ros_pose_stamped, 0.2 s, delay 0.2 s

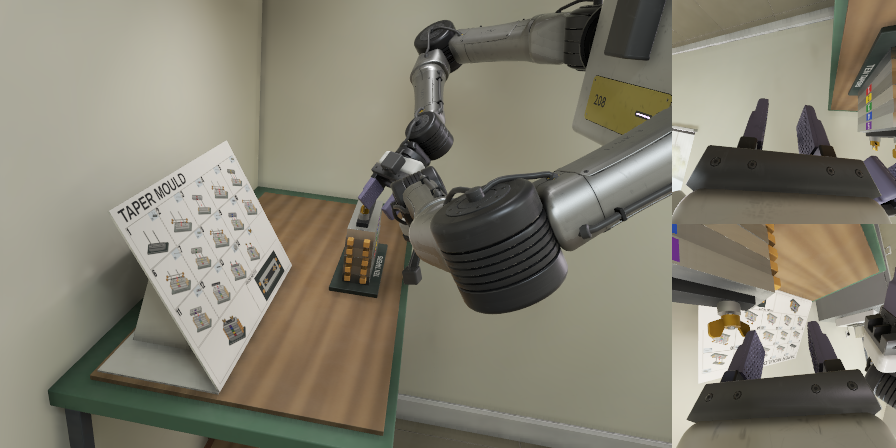R 406 -175 199, 55 45 -71, -63 77 0, 55. L 296 -80 152, -41 -50 -76, 77 -64 0, 38. Base. Camera 532 766 542, -5 -92 -38, -100 2 8
right_pose: {position: {x: 0.4056, y: -0.1752, z: 0.1988}, orientation: {x: -0.311, y: 0.870, z: 0.128, w: 0.360}}
right_gripper: {position: 0.0547}
left_pose: {position: {x: 0.2956, y: -0.0804, z: 0.1520}, orientation: {x: 0.849, y: 0.402, z: -0.312, w: 0.145}}
left_gripper: {position: 0.0375}
base: {forward: 0.0000, left: 0.0000, turn_left: 0.000}

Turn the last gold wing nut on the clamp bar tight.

right_pose: {position: {x: 0.4274, y: -0.2024, z: 0.1979}, orientation: {x: -0.322, y: 0.866, z: 0.132, w: 0.358}}
right_gripper: {position: 0.0548}
left_pose: {position: {x: 0.2959, y: -0.0797, z: 0.1523}, orientation: {x: 0.849, y: 0.402, z: -0.312, w: 0.145}}
base: {forward: 0.0000, left: 0.0002, turn_left: 0.000}
